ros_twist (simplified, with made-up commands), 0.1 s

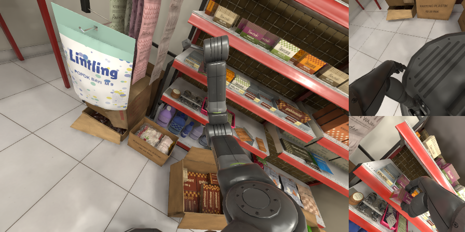R 527 -652 829, 4 -51 -86, 43 -77 47, 23, tips 15 29 123, 24 68 125, 6 68 124, -10 43 56, -22 41 51. L 170 131 304, -35 -13 -93, -91 28 31, 96, tips 15 12 123, 21 -106 124, 4 -106 125, -13 -107 122, -28 -104 102. Base. Head -48 29. Camera 287 -69 1049, 30 -65 -70, -66 -67 34

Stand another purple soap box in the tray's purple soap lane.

right_twist: {linear: {x: 0.013, y: -0.049, z: 0.026}, angular: {x: -0.08, y: -0.01, z: -0.18}}
right_gripper: {position: 0.009}
right_thumb: {thumb_x: 0.000, thumb_y: 0.000, thumb_z: 0.000}
right_index: {index_x: 0.000, index_y: 0.000, index_z: 0.000}
right_middle: {middle_x: 0.000, middle_y: 0.000, middle_z: 0.000}
right_ring: {ring_x: 0.000, ring_y: 0.000, ring_z: 0.000}
right_little: {little_x: 0.000, little_y: 0.000, little_z: 0.000}
left_twist: {linear: {x: 0.000, y: 0.000, z: 0.000}, angular: {x: 0.00, y: 0.00, z: 0.00}}
left_gripper: {position: 0.096}
left_thumb: {thumb_x: 0.000, thumb_y: 0.000, thumb_z: 0.000}
left_index: {index_x: 0.000, index_y: 0.000, index_z: 0.000}
left_middle: {middle_x: 0.000, middle_y: 0.000, middle_z: 0.000}
left_ring: {ring_x: 0.000, ring_y: 0.000, ring_z: 0.000}
left_little: {little_x: 0.000, little_y: 0.000, little_z: 0.000}
cmd_vel: {linear: {x: 0.000, y: 0.000}, angular: {z: 0.00}}
head: {pan: 0.00, tilt: 0.00}
